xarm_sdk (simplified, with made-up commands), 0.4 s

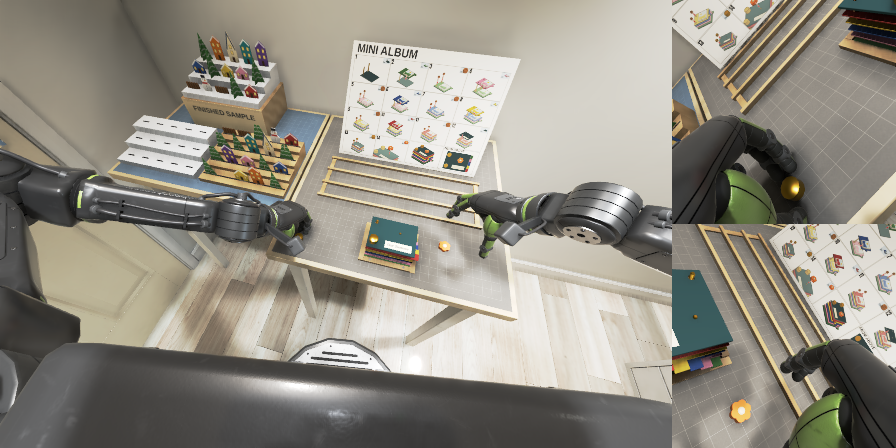R 394 -256 95, -1 0 -100, 92 40 0, 92, tips 15 -7 125, 24 101 126, 7 100 125, -10 40 66, -21 39 59. L 397 129 15, 1 0 -100, -90 43 -1, 31, tips 15 -24 124, 24 -70 126, 7 -70 125, -10 -40 66, -22 -39 60. Base. Head 5 57. Camera 92 5 548, 55 5 -84, 9 -100 0
right.set_servo_cartesian([394.1, -255.8, 94.6, -179.7, -0.2, 113.6])
right.set_gripper_position(815)
right.move_thumb(15.0, -6.7, 124.6)
right.move_index(23.7, 100.6, 125.8)
right.move_middle(6.6, 100.3, 125.4)
right.move_ring(-9.8, 40.2, 66.1)
right.move_little(-21.4, 38.8, 59.2)
left.set_servo_cartesian([397.3, 129.0, 14.8, -179.6, 0.1, -115.3])
left.set_gripper_position(278)
left.move_thumb(14.8, -23.6, 124.2)
left.move_index(23.7, -70.3, 125.7)
left.move_middle(6.5, -69.9, 125.2)
left.move_ring(-10.1, -40.4, 66.1)
left.move_little(-21.6, -39.0, 59.7)
base.move(0.0, 0.0, 0.0)
head.move(4.9, 56.6)

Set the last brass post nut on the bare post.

right.set_servo_cartesian([394.2, -255.8, 94.5, -179.7, -0.3, 113.6])
right.set_gripper_position(816)
right.move_thumb(15.1, -6.8, 124.9)
right.move_index(23.6, 100.0, 125.9)
right.move_middle(6.8, 100.1, 125.4)
right.move_ring(-9.8, 39.9, 65.9)
right.move_little(-20.9, 38.8, 58.6)
left.set_servo_cartesian([397.2, 129.3, 14.1, -179.8, 0.1, -115.3])
left.set_gripper_position(149)
left.move_thumb(14.9, -30.7, 124.3)
left.move_index(23.8, -60.8, 125.0)
left.move_middle(6.5, -61.2, 125.3)
left.move_ring(-10.2, -40.5, 65.5)
left.move_little(-21.3, -39.0, 59.7)
